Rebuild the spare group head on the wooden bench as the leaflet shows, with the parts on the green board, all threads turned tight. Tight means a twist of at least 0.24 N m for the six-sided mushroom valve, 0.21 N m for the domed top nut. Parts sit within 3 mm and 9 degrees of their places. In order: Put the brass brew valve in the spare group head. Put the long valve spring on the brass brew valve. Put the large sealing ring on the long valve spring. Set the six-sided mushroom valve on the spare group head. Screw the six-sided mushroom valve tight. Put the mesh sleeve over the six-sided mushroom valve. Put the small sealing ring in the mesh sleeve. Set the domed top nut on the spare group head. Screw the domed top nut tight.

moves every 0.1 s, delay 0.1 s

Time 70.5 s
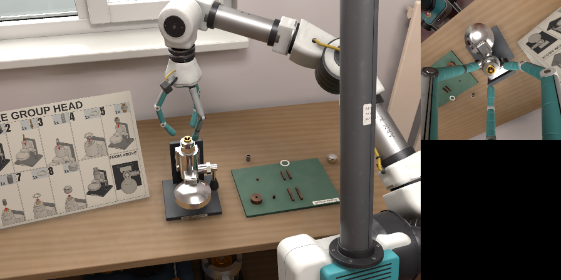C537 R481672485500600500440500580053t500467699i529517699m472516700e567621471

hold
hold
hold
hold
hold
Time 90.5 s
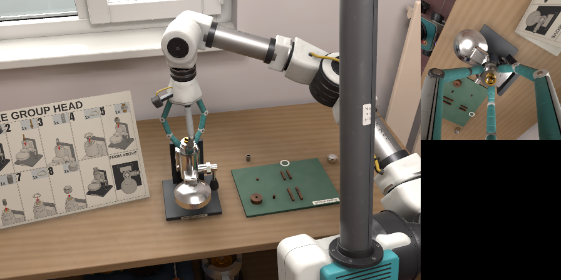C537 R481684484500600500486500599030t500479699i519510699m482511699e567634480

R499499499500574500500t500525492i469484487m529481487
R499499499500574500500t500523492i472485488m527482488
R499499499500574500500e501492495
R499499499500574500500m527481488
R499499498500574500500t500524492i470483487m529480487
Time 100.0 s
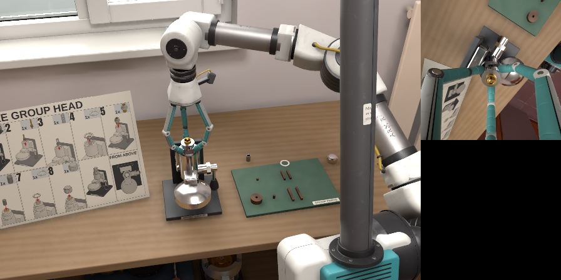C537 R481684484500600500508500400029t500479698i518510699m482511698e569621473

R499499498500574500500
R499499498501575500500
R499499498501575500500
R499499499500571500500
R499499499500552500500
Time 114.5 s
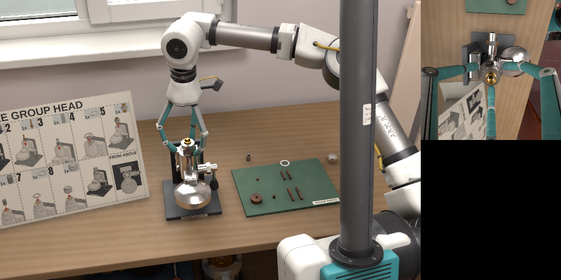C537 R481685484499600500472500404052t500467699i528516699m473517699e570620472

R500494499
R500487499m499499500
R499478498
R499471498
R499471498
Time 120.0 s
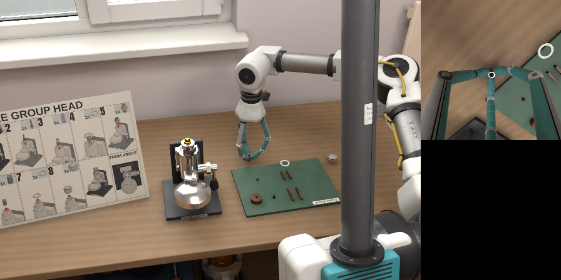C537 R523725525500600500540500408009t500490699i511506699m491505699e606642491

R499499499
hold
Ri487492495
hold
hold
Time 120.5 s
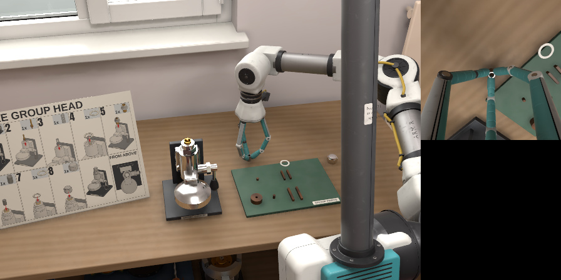C537 R523725525500600500540500408008t500491699i510506699m492505699e606642491

R500490499
R499480498502498501500
R499463495508493504500
R498450492515487508500
R497442488523481513500
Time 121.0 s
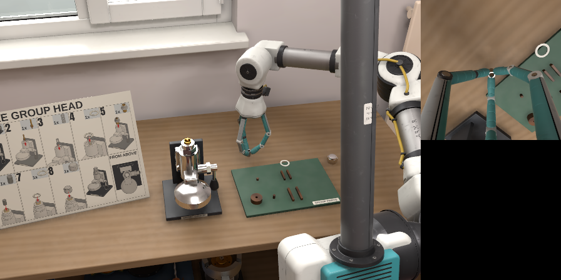C537 R523719525498600504543504410008t500491699i510506699m492506699e607640490

R495439484529477515500e550466478
R491436480529472513500
R486433476527467508500
R478433472520464500500t500509497i486494495m513491494
R471435469515461494500
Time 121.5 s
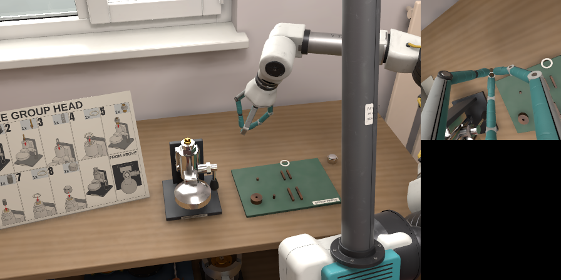C537 R518694520475591534567541439007t500491699i510506699m492506699e623627482

R464441464512460490500
R459448458509460489500e468482493
R453458454505460486500
R449468451500462482500
R447480454492466476500
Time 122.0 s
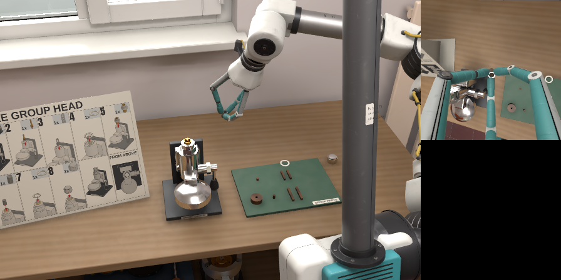C537 R503673506470590531593535488007t500491699i510506699m492505699e615618478

R447489457486470471500
R451497460485475471500
R456502462486480474500
R466504468490485482500
R476504476494490489500i487492495m513493495
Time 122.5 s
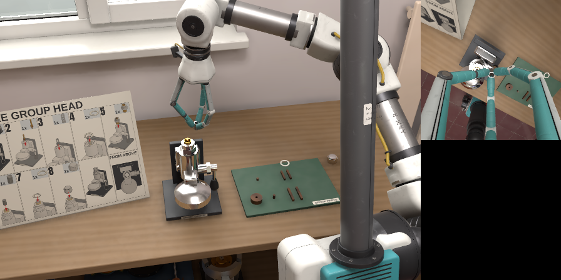C537 R485671489498600507598501522007t500491699i510507699m492505699e577618474

R487503485
hold
R498500496
hold
hold
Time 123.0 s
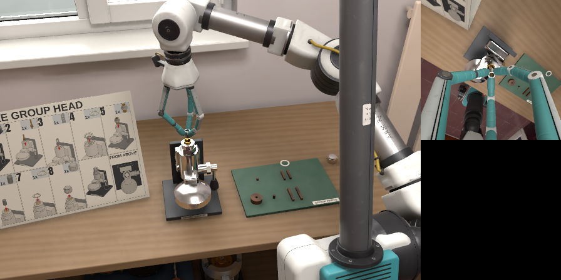C537 R481672484504600503596495528008t500491699i510506699m492505699e564621470

R499504499
R499508499
R499511499
R499511499
R500509499
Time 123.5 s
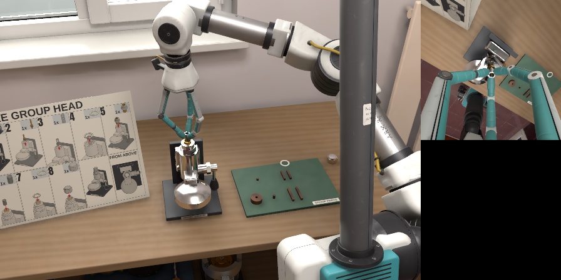C537 R481674484504600503596495528008t500491699i510506699m492505699e565622470

R500507499
hold
R499502498
hold
hold
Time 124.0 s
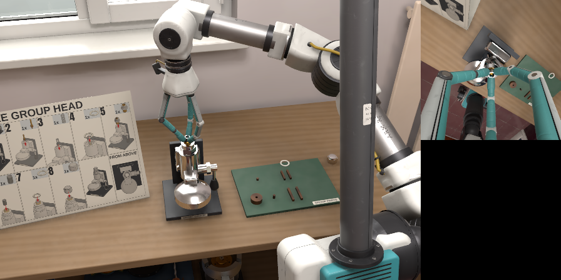C537 R481677484504600503596495528008t500491699i510506699m492505699e565623471

hold
hold
Rt500507498i490494496m510494496
Rt500502499i497498499m504498499
R500499499t500499500i501500500m499500500
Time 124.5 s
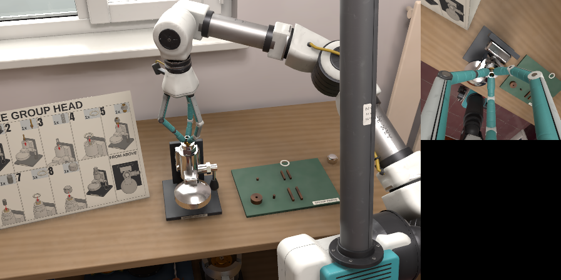C537 R481677484504600503596495528008t500491699i510506699m492505699e565623471

R500499499500500499500t500499500i501501500m499501500
Rt500498500i501501500m498501500
Rt500498500i502501500m498501500
Rt500494500i504503500m495503500
Rt500493500i505503500m493503500
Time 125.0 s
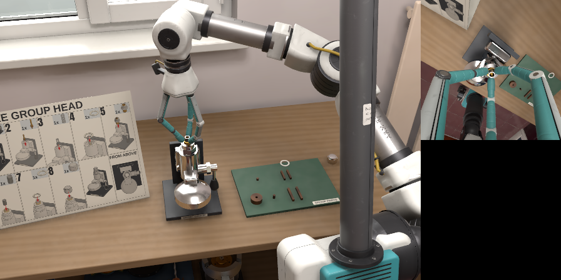C537 R481677484505600503596495528015t500487699i513508699m489507700e565623471

Rt500494500
Rm497501500
R499498498
R499492498
R499484498t500499500
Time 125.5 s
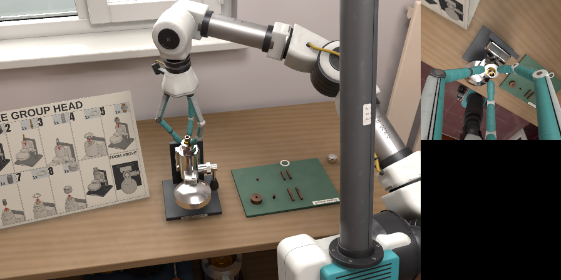C537 R481677484505600503596495528027t500480699i517510699m482510700e565623471

R500478498
R500477499
R500483499
hold
hold
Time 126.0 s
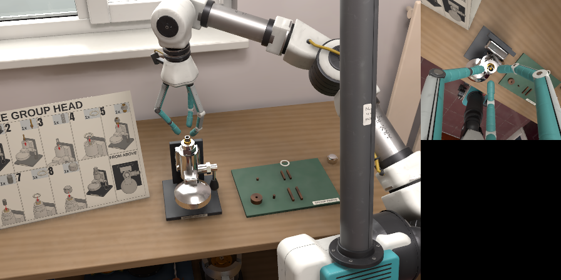C537 R481670484505600503596495528028t500479699i517510699m482510700e563621469

hold
hold
R499499498
hold
hold
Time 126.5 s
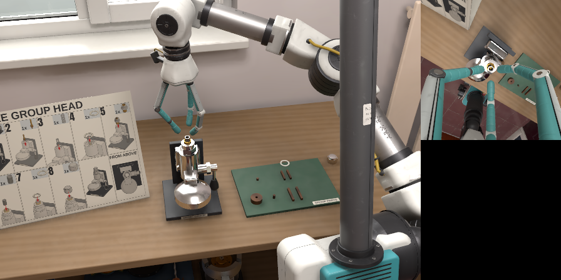C537 R481669484505600503596495528028t500479699i517510699m482510700e563620468

hold
hold
R499499498
hold
hold
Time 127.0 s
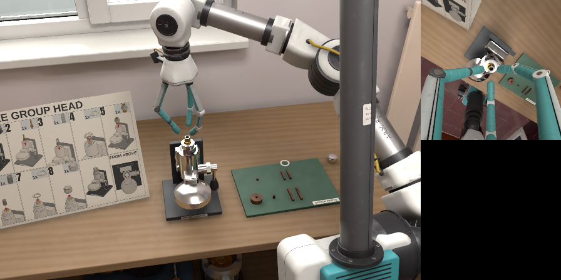C537 R481669484505600503596495528028t500479699i517510699m482510700e563620468

Rt500496501i504502501m497502501
Rt500478505i519511505m481511505
Rt500452505i542524505m458524505
Rt500444501i554531500m448530500
Rt500453495i544525495m456525494
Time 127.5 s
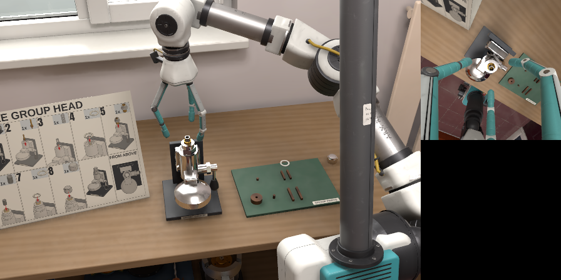C537 R481669484505600503596495528104t500440705i550529705m450529706e563620468

R500499499t500474495m476514494
hold
Ri502501499
hold
R505498501501500501500t500505500i495497500m505497500
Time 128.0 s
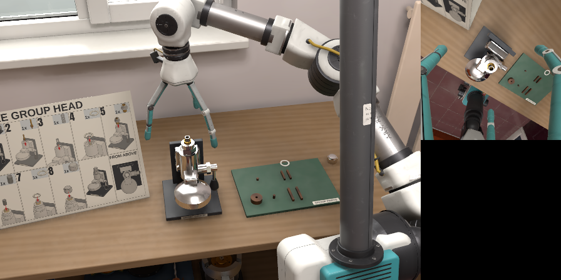C537 R481669484505600503596495528175t500404700i583548700m417548699e563620468

R516496506502501503500t500511500i490494500m510494500
R532493514505503509500t500511500i491494500m510494500e553487518
R548493520509505516500t500511500i491495500m510494500e587484524
R562494525514507523500t500511500i491495500m510494500e614488526
R571499527517509526500t500511500i491495500m510494500e629497521
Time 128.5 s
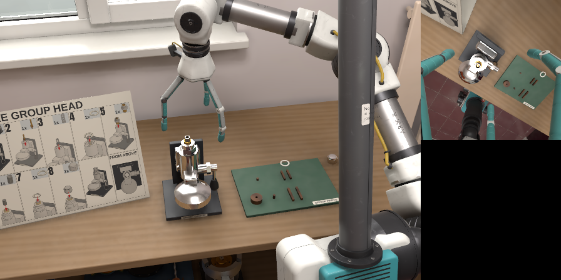C537 R490668489495599510597503525147t500420700i570540700m431539700e576617472

R575505528518511525500t500511500i491495500m510494500
R575512529513512518500t500511500i491495500m510494500
R571520529508514510500t500511500i491495500m510494500
R566529530503515504500t500511500i491495500m510494500
R561538530500516501500t500511500i491495500m511494500e556526501
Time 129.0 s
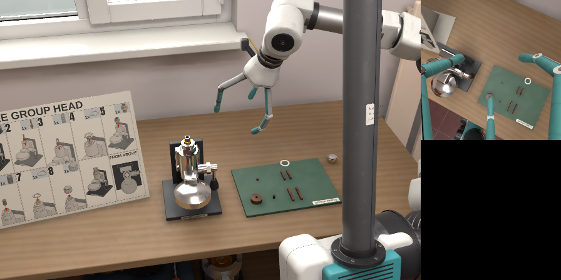C537 R518671503472591532596525512110t500439700i555532700m448529700e623618477

R558546528499516500500t500511500i491495500m511494500e549525499
R553554526498516499500t500511500i490494500m511494499
R545561523494515497500t500512493i490494500m511494487
R538567520488514494500t500512482i490494492m510494477
R529572519479514490500t500512472i490494480m510495472
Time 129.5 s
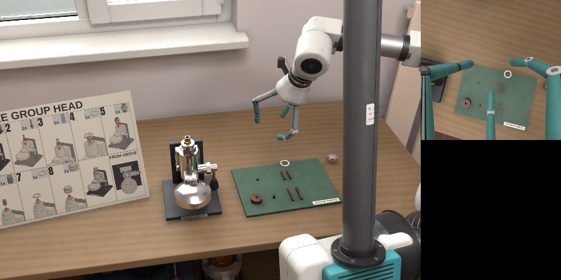C537 R540691513480592534596525490069t500459695i539523700m468518691e642628477

R522573517474513487500t500511477i490494470m508496482e481533525
R515569514474511487500t500505488i491495478m502499492e473531525
R510561509478508489500t500503496i497499489m501499498
R506546505485506493500t500503499i498499497m501499499
R503532502t500502499i498499499
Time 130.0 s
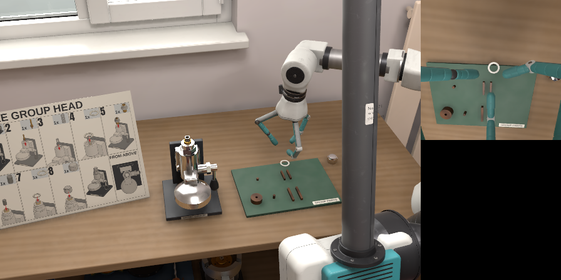C537 R549719518497600505596504471043t500472667i524514668m476514667e636640485

R501518500497502498500t500503498i495497498m504498498
Rt500501500i499499500m501500500
Rt500500501m499500501
Rm499501501
R499499499500500500500
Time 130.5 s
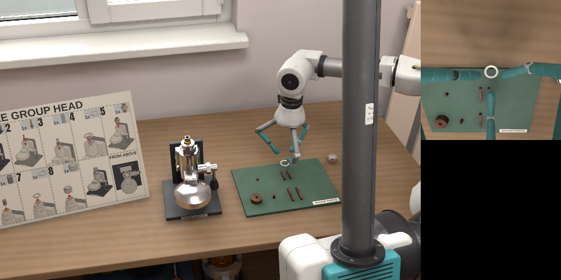C537 R550725518500600500595500468038t500475667i522513667m478513667e634644488

hold
R499501499
R500509499
R500516500
R500521500
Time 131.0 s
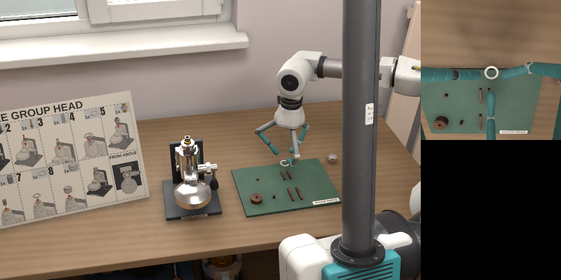C537 R550727518500600500595500468038t500475667i522513667m478513667e634645488

R500519499
R500515498
R499510499
R499505499
hold
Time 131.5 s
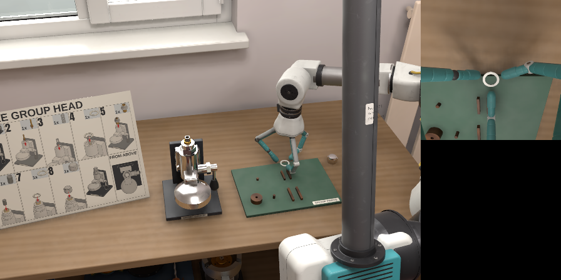C537 R550734518500600500595500468038t500475667i522513667m479513666e634648489

Rm498499502
hold
Rm497498502
Rm496498502
Rt500504500i497498500m501497502
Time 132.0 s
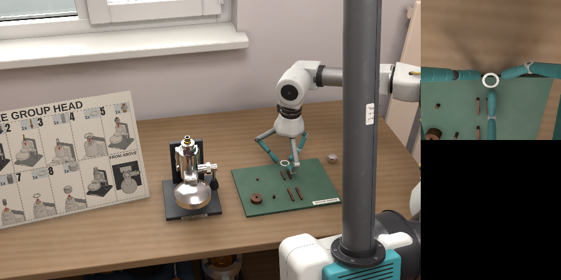C537 R550734518500600500595500468037t500475667i522513667m480514666e634649489

Rt500505500i496498500m503497501
Rt500505500i496498500
Rt500505500i500501500m504497500
Rt500505500i501501500m504497500
Rt500505500m504497500
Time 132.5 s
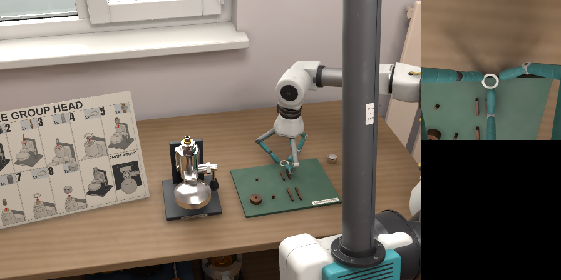C537 R550734518500600500595500468028t500481668i520511667m484510667e634649489

Rt500505499m504497500
Rt500506499m503497500
Rm499500501
Rt500503498i495497498m503498498
Ri494496497m504497497
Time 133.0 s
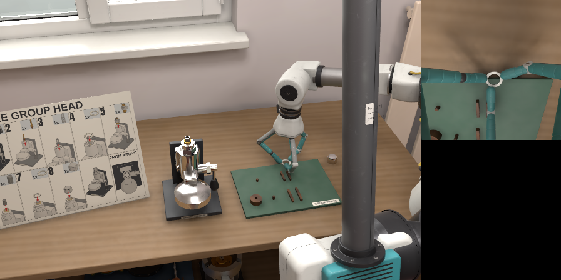C537 R550734518500600500595500468022t500487668i521512667m487508667e633649489

Rt500503498i493496498m506497498
Rt500504498
Rt500505498m506497498
Ri492496497m507496497
Rt500506497i491496496m508496496
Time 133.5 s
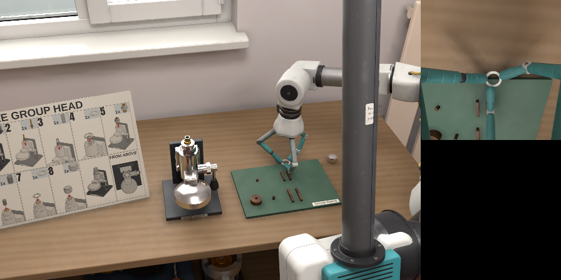C537 R550734518500600500595500468020t500487667i520511667m487507667e633649489

hold
R500499498t500507496i490495495m509495495
R500496497t500508496i489494495m510495494
R500493496i488494495m511494494
R500491493t500508495i488494494
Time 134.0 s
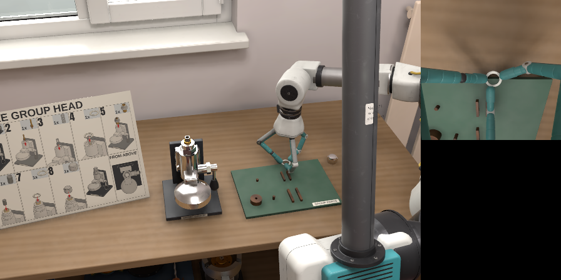C537 R550734518500600500595500468020t500487667i520511667m487507667e634649489

R501491490t500508496i489494495
R502492489e504495497
R502493490
R501495493
R500497495
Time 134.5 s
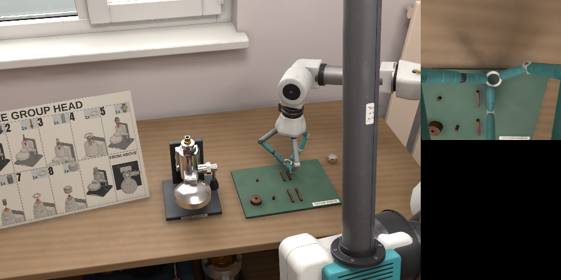C537 R551731515500600500595500468020t500487667i520511667m487507667e635646488

hold
hold
hold
hold
hold
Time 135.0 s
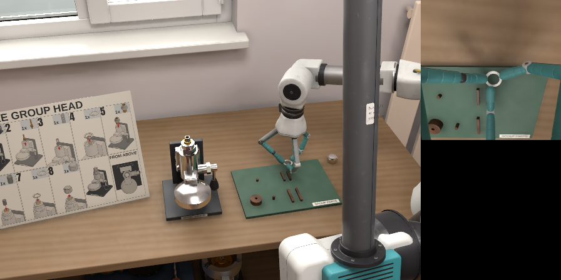C537 R551731514500600500595500468020t500487667i520511667m487507667e635646487

R500498500
hold
hold
hold
R499494499
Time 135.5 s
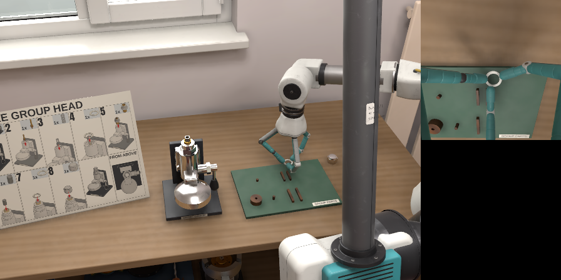C537 R551731514500600500595500468020t500487667i520511667m487507667e635646487

R499489498
R498482498501499500500
R497475497503498501500
R495460494509496504500
R492446490517494508500
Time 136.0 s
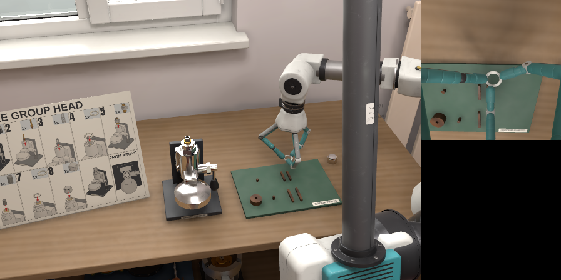C537 R550725514499600502595501469020t500487667i520511667m487507667e635644487

R486434485525491512500e526471477
R479430481528489514500e525469475
R469431479524487512500e513470480
R461435477517485509500e494472487
R452442475510484505500
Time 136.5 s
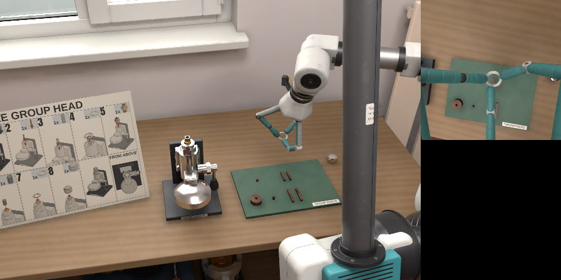C537 R542700511482593531596523486020t500487667i520511667m487507667e643633479

R445449472505484502500
R439458470502484501500
R434466468501483500500e450483505
R431475468498483499500e441487506
R428482468495484495500e431489505
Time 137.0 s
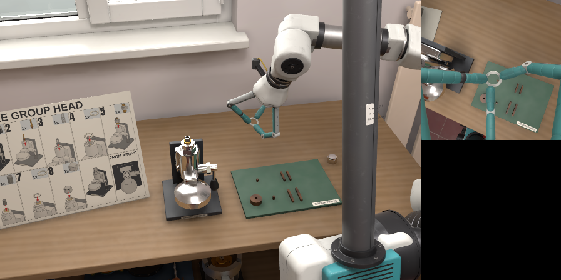C537 R519682500473591532596525509020t500487667i520511667m487507667e629623478

R425488468489485488500e411493503
R424494470485487482500
R429500472484489480500
R437505474486491481500
R453506478491493487500i487493493m513494492
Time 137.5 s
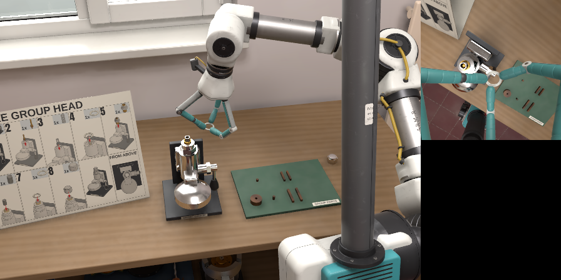C537 R491679489487598512597510524020t500487667i520511667m487507667e593620479

R467505483495496492500t500507496i489494494m511494493
R482502490
R491500495500499499500
R497500498
hold
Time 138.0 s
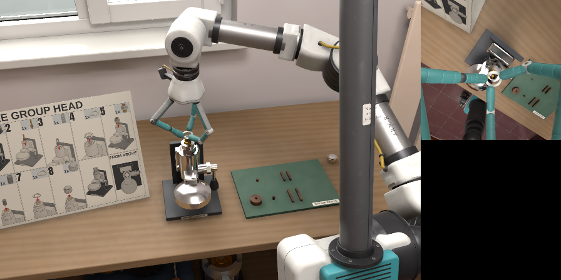C537 R481681483496600505596502528020t500487667i520511667m487507667e572623475

hold
hold
R499503498500500501500
R499506498
R499508499
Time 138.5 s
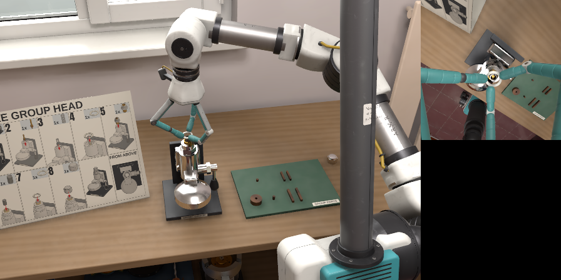C537 R481682483496600505596503529020t500487667i520511667m487507667e572623475

R500508499
hold
hold
hold
hold
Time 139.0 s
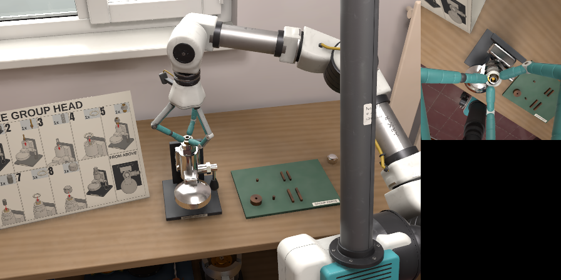C537 R481684483495600505596503529020t500487667i520511667m487507667e573624476

R499501499
R499502499
R499504499501500500500
R499504499
R499504499
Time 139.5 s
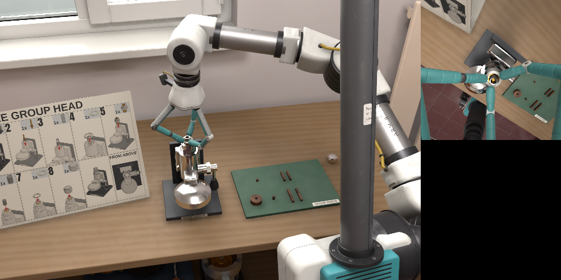C537 R481685483495600505596503529020t500487667i520511667m487507667e573624476

R499503499
hold
R499501499
hold
hold
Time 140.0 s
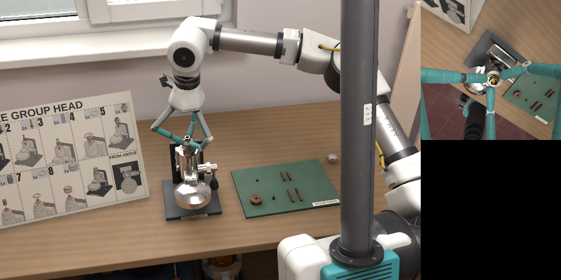C537 R481686483495600506596503529020t500487667i520511667m487507667e573625477

Rt500503499i494497498m506497497
Rt500499500i500500501m501500500
Ri501500500m499500500
Rt500498500i502501500m498501500
Rt500497500i503502500
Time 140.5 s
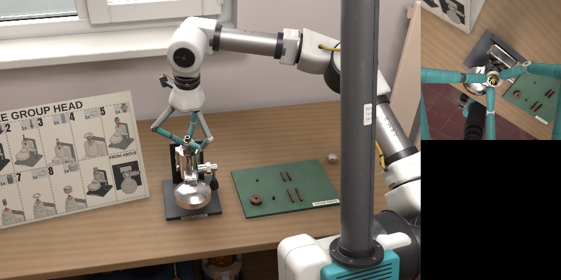C537 R480686484495600506596503529022t500486667i521511668m487507667e573625477

Rt500495500i503502500m496503500
R500499498t500492500i503502499m494504500
Ri501501500
Ri499500500
Ri497499500
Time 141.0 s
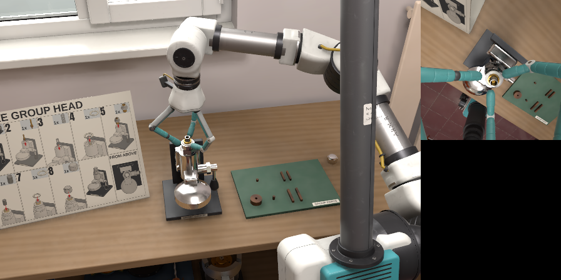C537 R480686483495600506596503529036t500477667i524513667m480511667e573625477

Rt500500501i496498500
hold
R499496499
R499491499
R499483498
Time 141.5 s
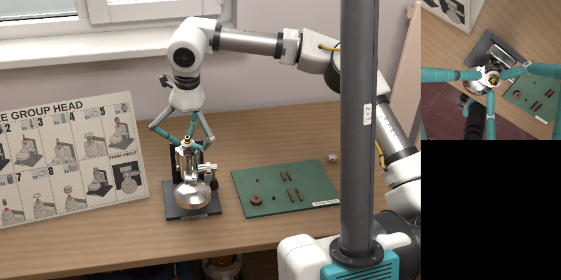C537 R481686484495600506596503529033t500477668i520511667m480511667e573625477

R500472498
R500465498
R500462498500500500500
R499466498
R499472499
